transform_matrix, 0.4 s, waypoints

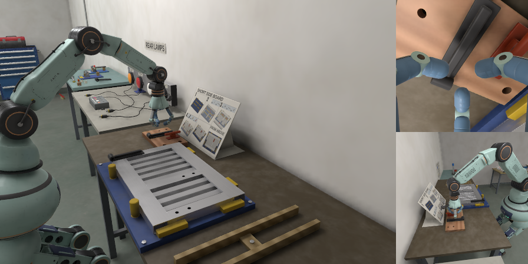R 555 -15 853, 0 -1 -100, -25 -97 1, 31, tips 0 -23 132, 20 12 133, -20 12 133. Base. Camera -241 -1129 1347, 64 68 -37, 72 -69 -1
matrix: 0.968 -0.249 -0.002 0.555 -0.249 -0.968 -0.006 -0.015 0.000 0.006 -1.000 0.853; gripper: 0.031; thumb: 0.000 -0.023 0.132; index: 0.020 0.012 0.133; middle: -0.020 0.012 0.133
base: 0.000 0.000 0.000

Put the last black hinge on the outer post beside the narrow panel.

matrix: 0.968 -0.249 0.002 0.555 -0.249 -0.968 0.006 -0.016 0.000 -0.006 -1.000 0.802; gripper: 0.030; thumb: 0.000 -0.023 0.133
